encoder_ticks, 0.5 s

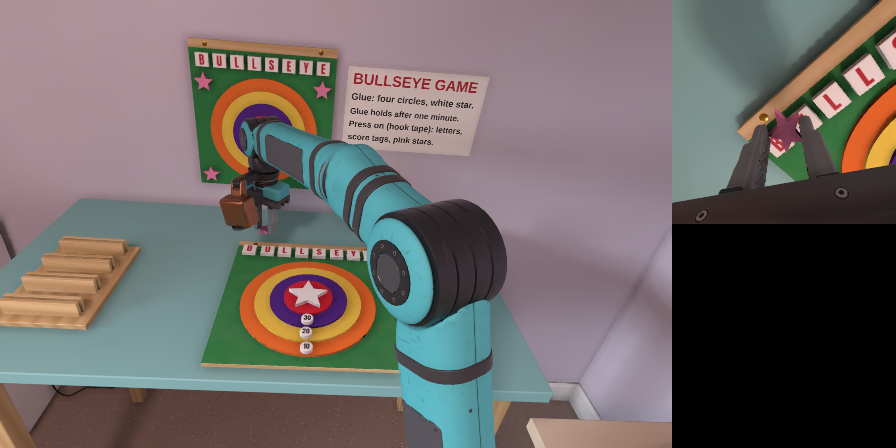R joints -43 18 82 0 80 -124, 635 528 73, 1 0 -100, -23 -97 0, 29. Camera -145 188 600, 84 18 -52, 25 -96 8
1562,2254,2979,2044,2953,640,29

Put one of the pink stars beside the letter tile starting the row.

1503,2208,3091,2049,2890,571,27
